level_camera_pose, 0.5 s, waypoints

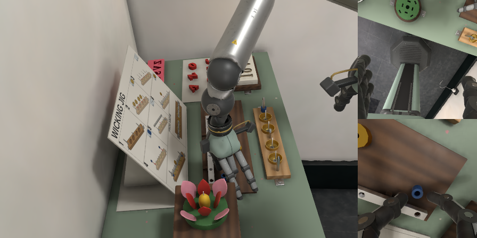R 31 759 689, 2 100 -3, 48 -3 -88, 27, tips 0 -23 145, 23 103 129, 0 21 146, -23 103 129. L 268 465 493, 0 100 0, -22 0 98, 126, tips 0 76 145, 23 -74 147, 0 -74 147, -23 -74 147. Base. Camera 800, -8 63 77, 99 12 0
R508690422502600497548497412027t500500500i500500500m500500500r500500500 L567616373500600500478500598126t500500500i500500500m500500500r500500500 B500500500

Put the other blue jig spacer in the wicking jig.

R508693422501600497548497412001t500510500m500491501r500499501
